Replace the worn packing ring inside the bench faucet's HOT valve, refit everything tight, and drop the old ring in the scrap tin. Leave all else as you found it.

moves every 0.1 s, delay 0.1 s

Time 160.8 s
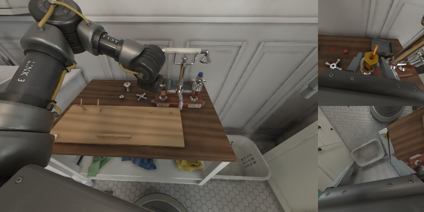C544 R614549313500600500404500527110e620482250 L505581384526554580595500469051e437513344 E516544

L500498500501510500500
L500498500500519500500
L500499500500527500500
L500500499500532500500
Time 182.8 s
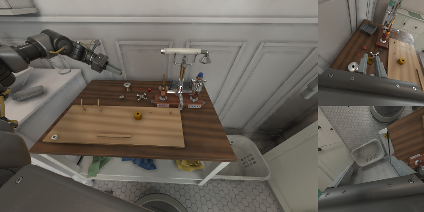C544 R614549312500600500404500527110e620483250 L443576400585553506507500400020e375535327 E516544

L472552508500502500500
L478555506
L486554504500501501500
L491549502
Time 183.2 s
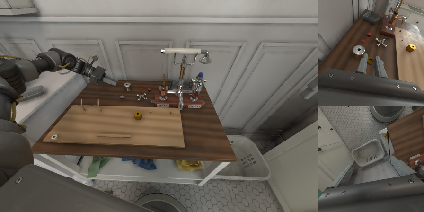C544 R614549312500600500404500527110e620483250 L432596403585553504505500400020e376543329 E516544

L496537501500501500500
L498525500
L500511500
hold
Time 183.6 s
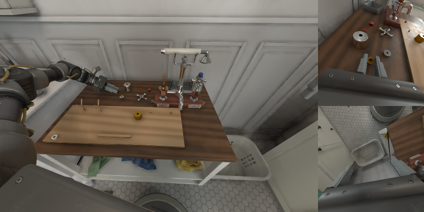C544 R614549312500600500404500527110e620483250 L430610403585553503504500400020e379551332 E516544

hold
hold
L500502500
L500504500
L500505500
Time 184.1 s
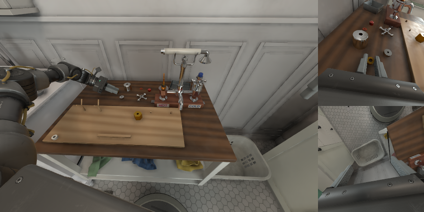C544 R614549312500600500404500527110e620483250 L430611404585553503504500400020e379552332 E516544

L500504500
L500503500
hold
hold
